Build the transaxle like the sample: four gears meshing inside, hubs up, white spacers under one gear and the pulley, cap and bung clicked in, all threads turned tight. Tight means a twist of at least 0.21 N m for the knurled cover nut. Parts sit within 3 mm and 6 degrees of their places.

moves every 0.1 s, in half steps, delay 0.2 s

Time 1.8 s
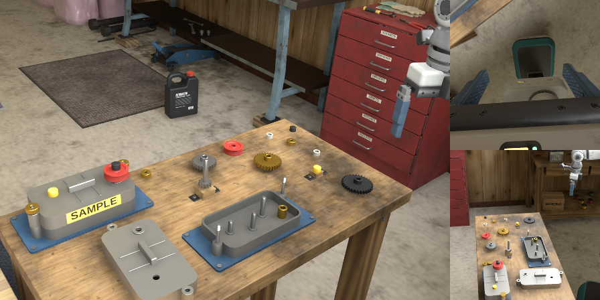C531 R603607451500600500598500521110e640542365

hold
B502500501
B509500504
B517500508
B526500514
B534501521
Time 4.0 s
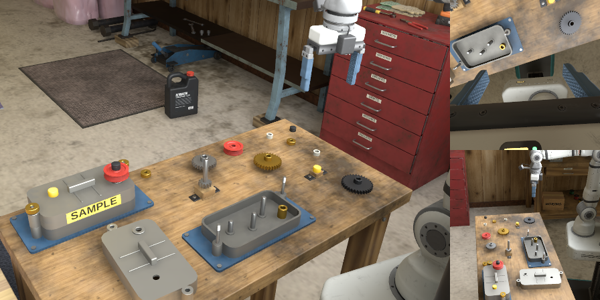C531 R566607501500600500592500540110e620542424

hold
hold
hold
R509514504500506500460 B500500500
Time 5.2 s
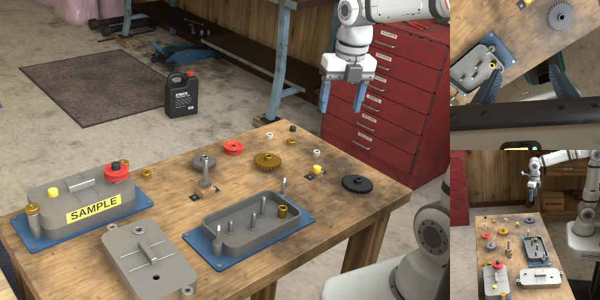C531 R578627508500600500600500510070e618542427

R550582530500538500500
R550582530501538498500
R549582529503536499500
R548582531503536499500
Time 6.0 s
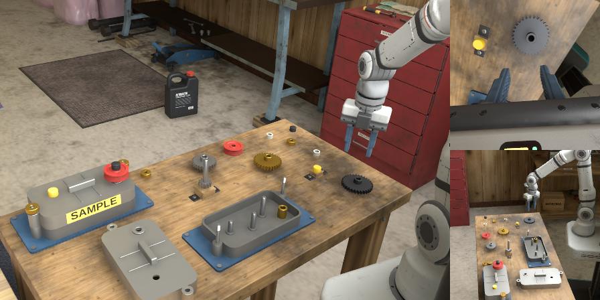C531 R599662521500600499590500457044e614544447

R517554511501522498500
R507534505503512499500
R502518501502506501500
R501506498
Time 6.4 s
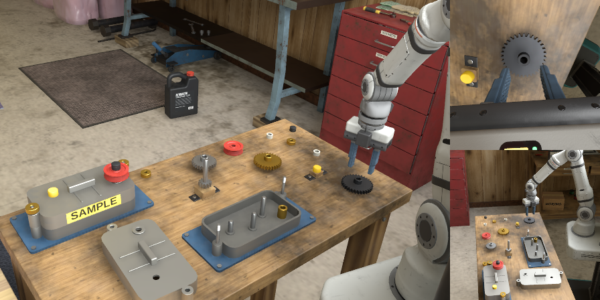C531 R604675524501600499581499441044e613548460

R500502500500500500500
hold
hold
R502514505
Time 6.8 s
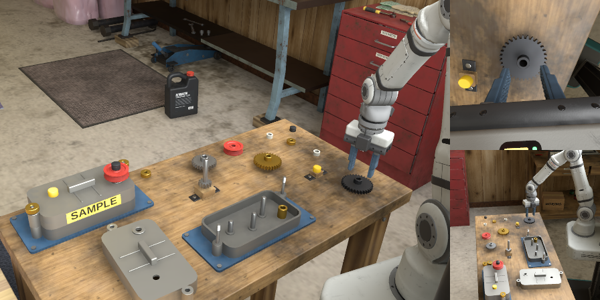C531 R604677524500600500580500440044e613549461

R502528510
R502536510
R500534504
R501524498
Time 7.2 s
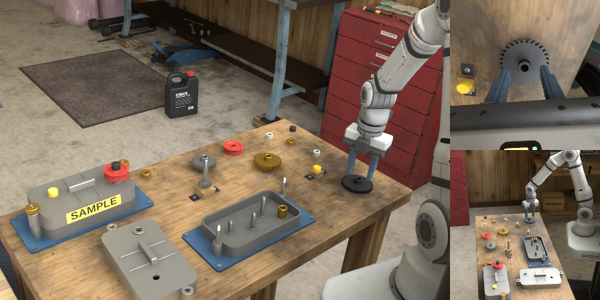C531 R604680525500600500580500440044e613550464

R501514498
hold
hold
hold
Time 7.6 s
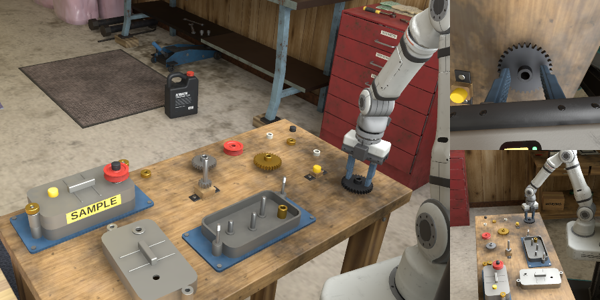C531 R604685525500600500580500440044e612552469

R499498502500500500460
R500498500500500500460
R500500500500500500460
R500500500500500500464
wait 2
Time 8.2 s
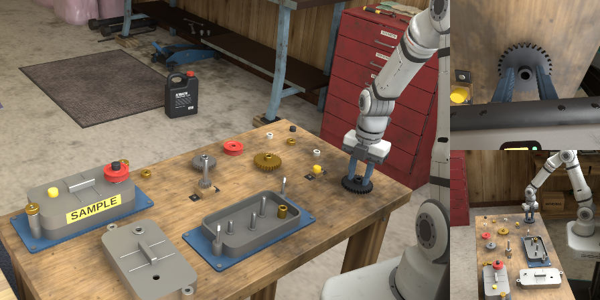C531 R604685525500600500580500440027e612552469

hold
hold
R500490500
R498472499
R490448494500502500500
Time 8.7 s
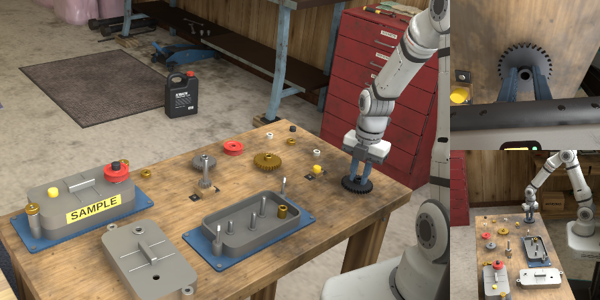C531 R604685525500600500580500440021e612552469

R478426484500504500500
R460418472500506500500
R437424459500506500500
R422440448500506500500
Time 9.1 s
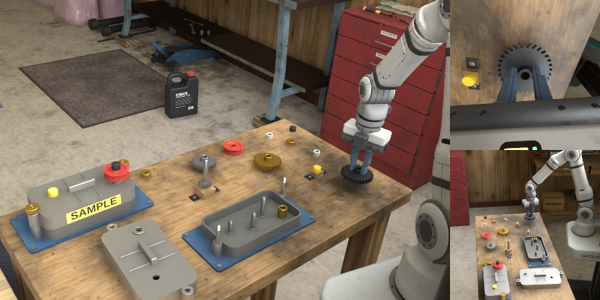C531 R601673524500600500579500438021e613548461

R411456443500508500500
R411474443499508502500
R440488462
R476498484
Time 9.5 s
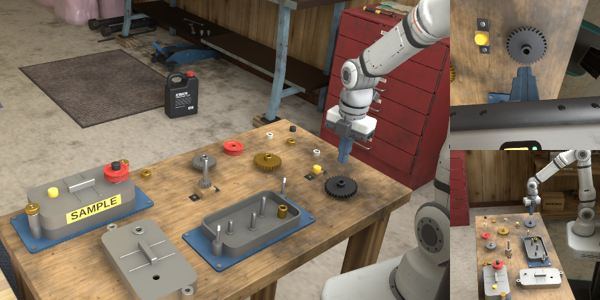C531 R585662513501600501575500434000e611544446

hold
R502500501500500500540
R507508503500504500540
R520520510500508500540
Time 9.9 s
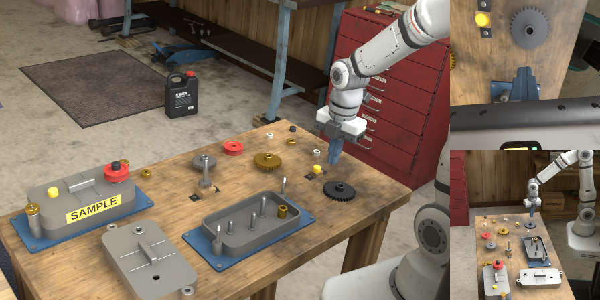C531 R580661510500600500575500433000e611544443

R534540518500514500540
R542556524500518500536
R539562521498520499500
R528556516498518499500
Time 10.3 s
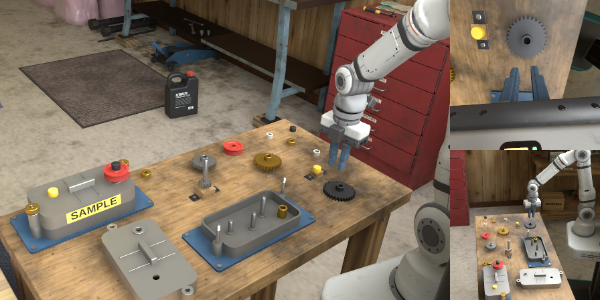C531 R585667512500600500570500428021e610544446

R516540509500512500500
R507522503
R502510501
hold
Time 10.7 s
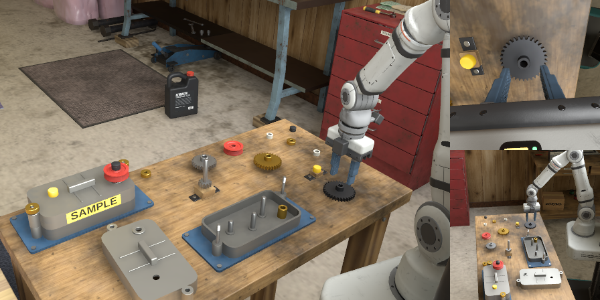C531 R590677515500600500562500421043e609547457

hold
hold
R501512503
R501526507
R501532507
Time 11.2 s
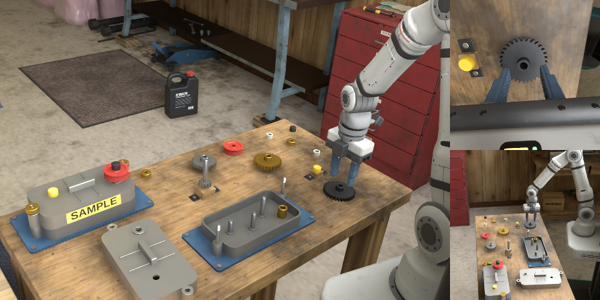C531 R590678515500600500562500421043e608548458

R501528503
R501520498
R500512500
hold
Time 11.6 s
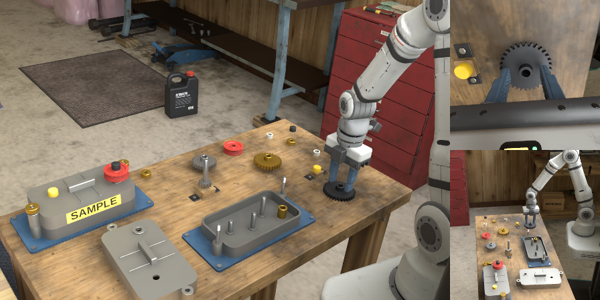C531 R590683516500600500562500421043e607550463

hold
hold
hold
R500500500500500500460
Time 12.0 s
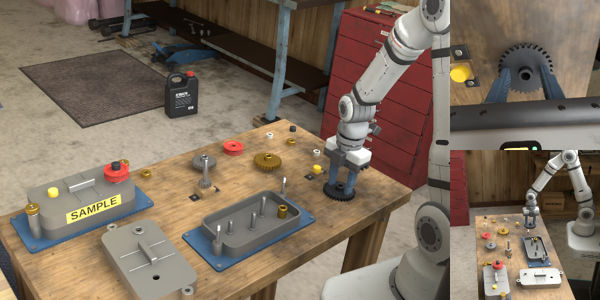C531 R590685516500600500562500421043e606550464

R500500500500500500460
R500500500500500500460
hold
hold
R500498500
